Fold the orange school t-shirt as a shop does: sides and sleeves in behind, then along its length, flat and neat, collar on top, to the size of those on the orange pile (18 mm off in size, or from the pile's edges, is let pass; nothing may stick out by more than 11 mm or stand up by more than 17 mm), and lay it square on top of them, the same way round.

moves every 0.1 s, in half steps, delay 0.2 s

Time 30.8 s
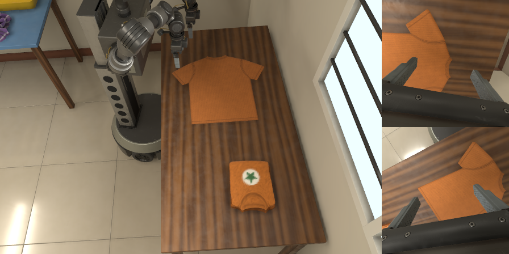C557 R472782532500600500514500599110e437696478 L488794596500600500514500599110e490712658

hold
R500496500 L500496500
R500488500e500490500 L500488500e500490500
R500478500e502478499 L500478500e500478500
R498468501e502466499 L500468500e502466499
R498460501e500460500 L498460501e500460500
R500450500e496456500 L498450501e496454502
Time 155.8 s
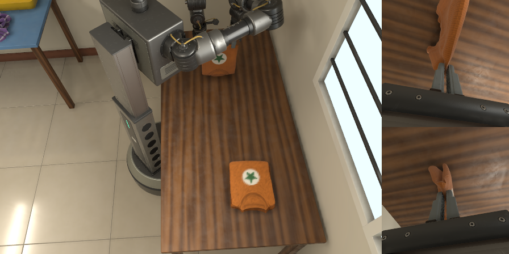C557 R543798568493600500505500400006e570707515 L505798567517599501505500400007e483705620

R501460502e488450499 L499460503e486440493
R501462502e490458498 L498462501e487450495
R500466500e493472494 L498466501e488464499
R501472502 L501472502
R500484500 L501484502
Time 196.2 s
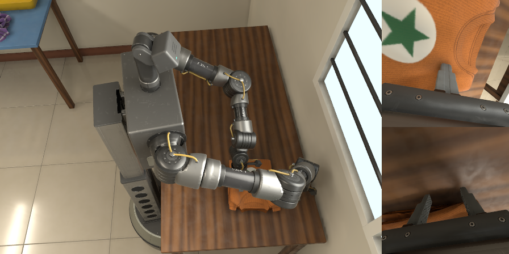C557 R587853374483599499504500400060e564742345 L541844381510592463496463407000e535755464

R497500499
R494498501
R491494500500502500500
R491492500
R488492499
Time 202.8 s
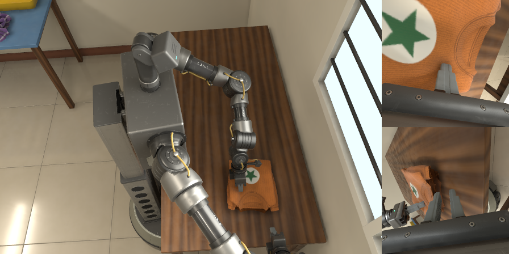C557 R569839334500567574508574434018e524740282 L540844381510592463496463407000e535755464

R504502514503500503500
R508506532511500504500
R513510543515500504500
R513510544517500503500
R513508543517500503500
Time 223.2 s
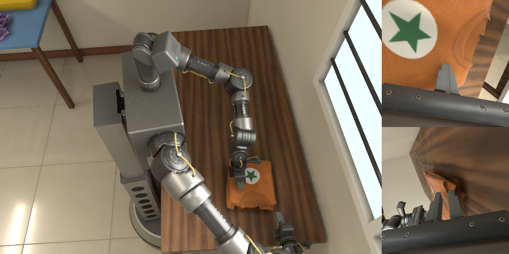C557 R577836351495547588502588453014e530751290 L540839383511592463496463407000e536752466

L478454534501500493540
L473454543502500490540
L467454550503500488540
L464454556502500486540
L461456559502500486500
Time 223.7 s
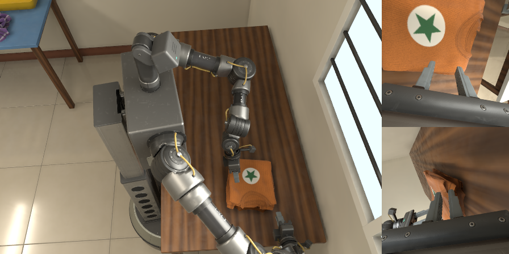C557 R577836351495547588502588453014e530751290 L535827392517592464494465407049e540745473

L458460563504500485525e509456500
L456464563504500485500e506450484
L457468561504500485514e502446466
L462472557504498485500e499430439
L468478545503498488500e488420420
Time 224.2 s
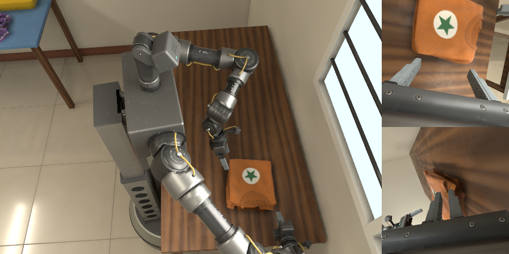C557 R577836351495547588502588453014e530751290 L524816409530589466489468406103e542734475

L480488529503500492500e488444440
L492496512e492476473
hold
hold
R484500494500500500506
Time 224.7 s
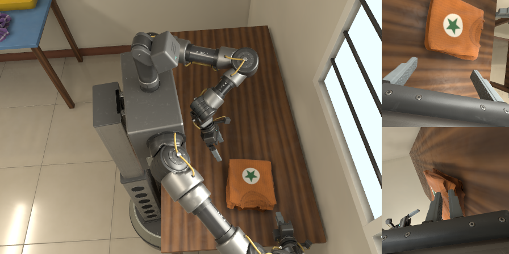C557 R576836351495547588502588453014e531751290 L518812417537587467487470405110e541720462

R466500487
R451500483
R442502482e472482473
R435502483
R431502483
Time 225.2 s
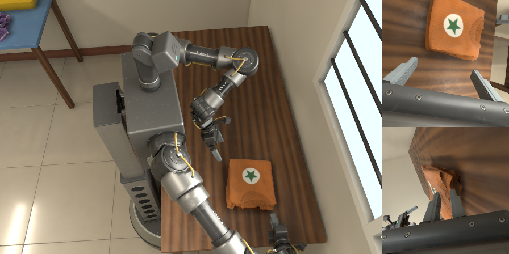C557 R569837348496547588502588453020e527750287 L518812417537587468487470405110e541720462

R426504483
R423504484
R422504487
R425506490 L500500500
R431506494
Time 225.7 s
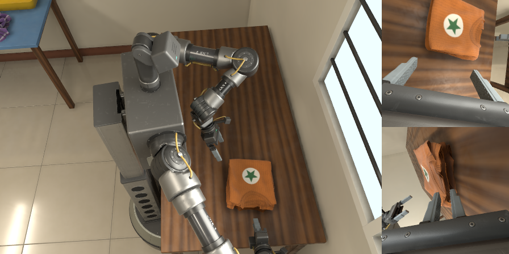C557 R549838344496547588502588453020e517745279 L518812417537587468487470405110e541720462

R437506496
R446504498
R458502499
R474502501
hold
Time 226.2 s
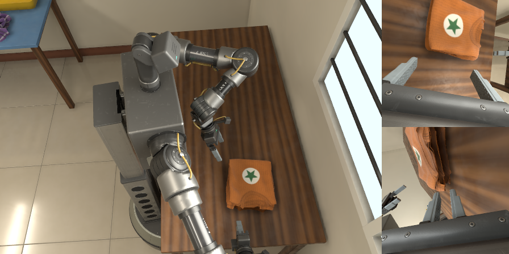C557 R533839342496547588502588453020e509743274 L518812417537587468487470405110e541720462

hold
hold
L500506491496496500496
L500514480492492501500
L499518474488490503500
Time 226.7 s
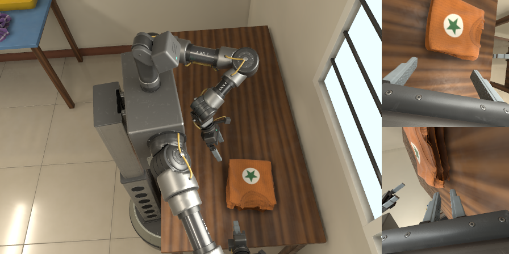C557 R531839342495547588502588453020e507743274 L518812416537587468487470405110e541720462

L501520469487488501497
L501524469486486502500
L500526465484486503497
L501528462483486501500e494562507
L501530462481484502497e491582519
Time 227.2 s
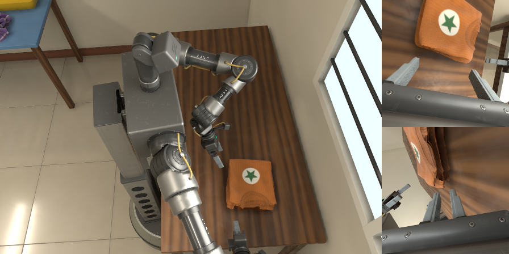C557 R531839342495547588502588453020e507743274 L519818408539584462499459409100e540729461

L500530461479482503500e488596532
L502532460479482503497e482600539
L502532460479482503500e478594545
L501532462479482503497e478582545
L502530464478482501500e484552533
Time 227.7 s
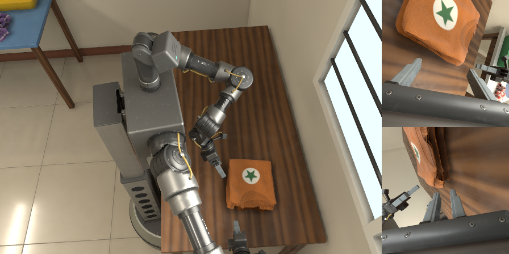C557 R531839342495547588502588453020e508743274 L519826398544577454513444418094e537750466

L504528465477480502497e492520512
L507524466477480504500e500492485
L508522468479482503497e502482466
L508518470478484501500e500484461
L510516474479484503497e497490464
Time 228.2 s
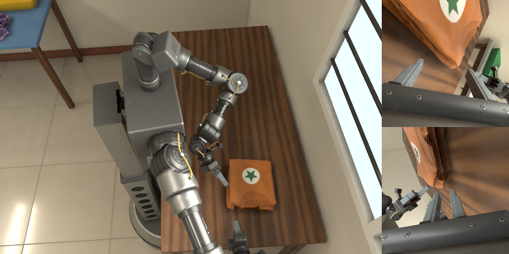C557 R531839342495547588502588453020e508743274 L520834388551570449529431434085e533763472

L510514478481486502500e493498470
L511510480483486501497e491504475
L511508484484486503500e490506478
L510506487486490502497e492508486
L505504491491494500500e489522505
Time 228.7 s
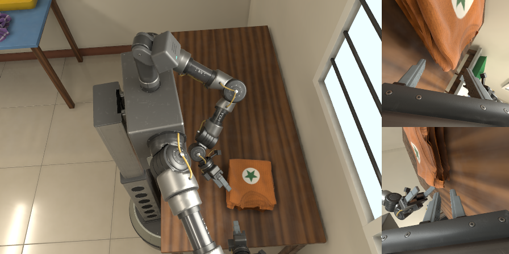C557 R531839342495547588502588453020e508743274 L523838382558562446539421452079e532762463

L501502497497498499497e485540526
Le484548538
L501500502500500500497e479552540
Le473554538
L500500500500500500497e466556537
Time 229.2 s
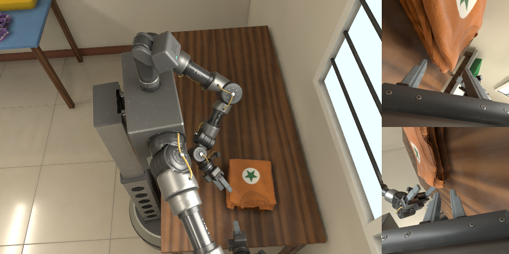C557 R531839342495547588502588453020e508743274 L524839380559559446541420457070e528770467

Le459558536
L500498500497500499497e451562533
Le444564532
L500500500499500498497e436564529
Le430562525
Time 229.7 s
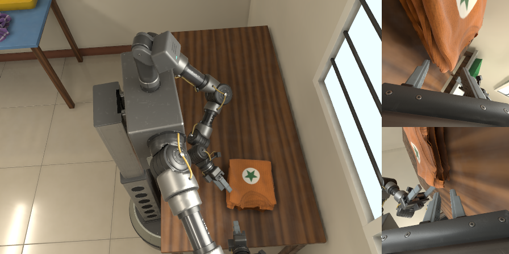C557 R531839342495547588502588453020e508743274 L524839380559560445541420457064e518786477

L500500500499500498497e422560522
Le417556515
L504500498496496500497e439538505
L506502495494494501500e470518496
L507502497494494501497
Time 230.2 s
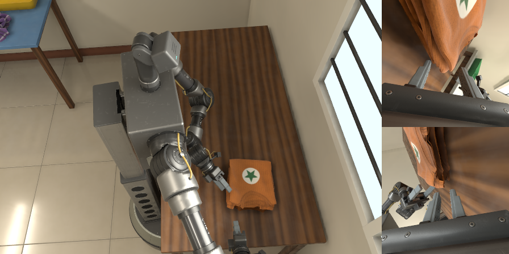C557 R531839342495547588502588453020e508743274 L524839380559559445541419457055e498803484

hold
L500500500499500498497
L498500501500500500500
L500500500500500500497
hold
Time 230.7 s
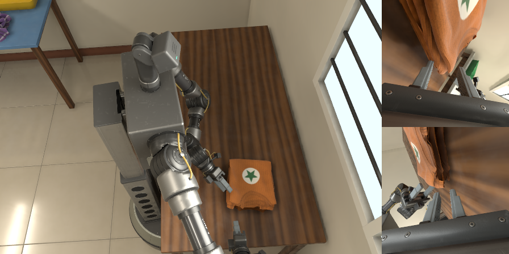C557 R531839342495547588502588453020e508743274 L525839380561557445542418461049e494805484

L499500498500500500497
hold
L498500501500500500497
hold
L501500502500500500497
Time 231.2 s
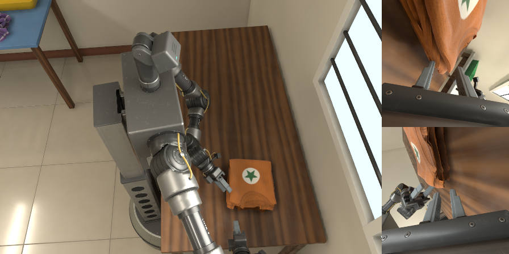C557 R531839342495547588502588453020e508743274 L525840379561557445543418461040e494805483

hold
L500500500500500500497
L498494501
L496488502500500500496
L500484500
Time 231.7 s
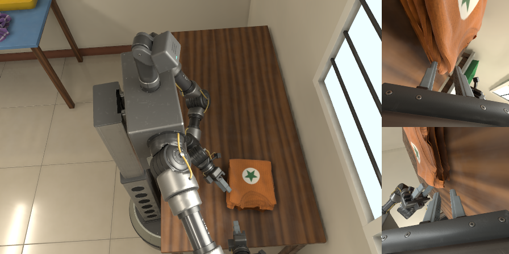C557 R531839342495547588502588453020e508743274 L525839379561557445543418461034e494805483

L503486497
L506492495
L508498494
L509502496
L505506498
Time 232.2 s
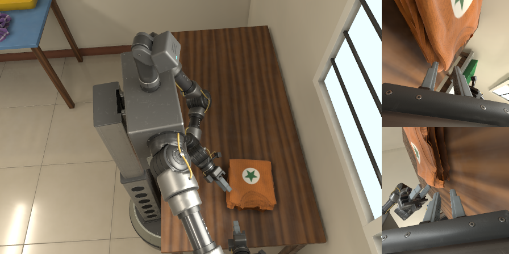C557 R531839342495547588502588453020e508743274 L526837379561558445543418461030e495805483

L504510498
L504508498
L504504498
hold
hold
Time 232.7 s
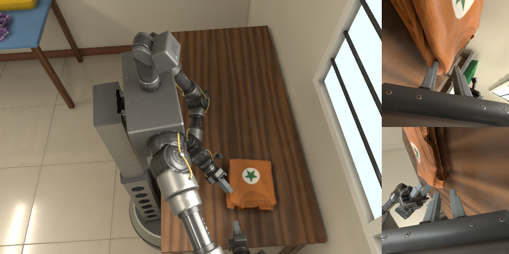C557 R531839342495547588502588453020e508743274 L527838378561557445543418461030e495805482

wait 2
L502504499
L504506498
L505504498
L509502496
L512500492
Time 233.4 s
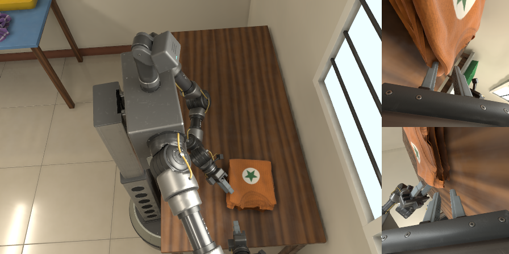C557 R531839342495547588502588453020e508743274 L528839378561557445543418461030e495805482

L514500492
L514500492
L513498494
L509498496
L507500497
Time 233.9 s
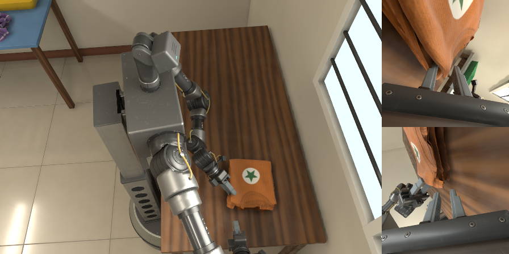C557 R531839342495547588502588453020e508743274 L531840376561558445543418461030e495805481

hold
hold
hold
L504498500
L506498499
L508498499
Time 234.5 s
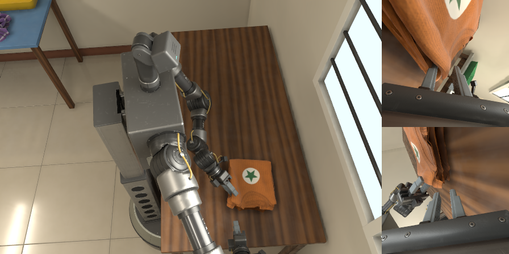C557 R531839342495547588502588453020e508743274 L533839375561557445543418461030e495804481

L505500498
hold
hold
L500498500500500500497
hold
hold
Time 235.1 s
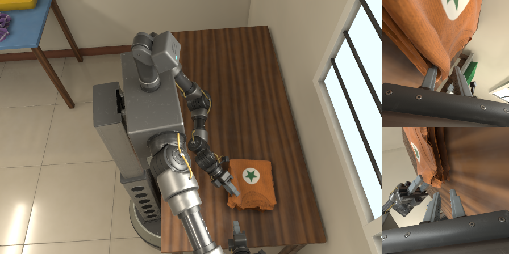C557 R531839342495547588502588453020e508743274 L534839375561557445543418461030e496804480

hold
hold
hold
L500500500500500500497
hold
L500500500500500500497
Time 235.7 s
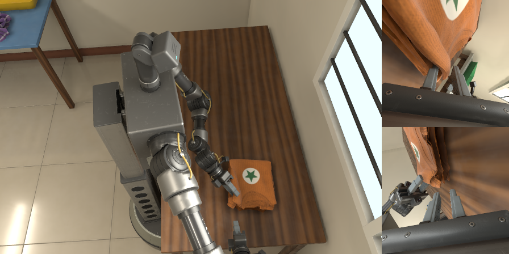C557 R531839342495547588502588453020e508743274 L534839375561558445543418461027e496804480

hold
L500500500500500500497
hold
L500500500498500501497
hold
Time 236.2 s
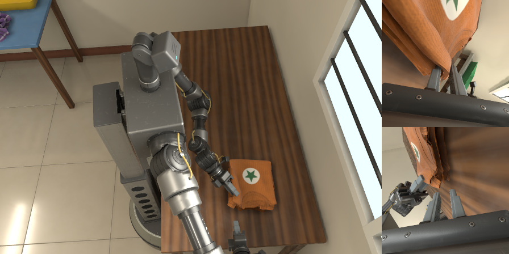C557 R531839342495547588502588453020e508743274 L534839375561558445543418461018e496804480

L499500503500500500497
hold
L500500500500500500497
hold
L500500500500500500497
